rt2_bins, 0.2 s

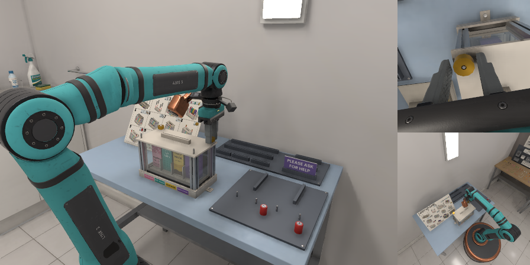R 433 -110 1000, 1 0 -100, -99 12 -1, 34. Base. Camera -402 -427 1377, 85 37 -37, 40 -92 -1

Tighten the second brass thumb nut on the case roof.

0 128 127 128 129 127 209 176 128 128 128
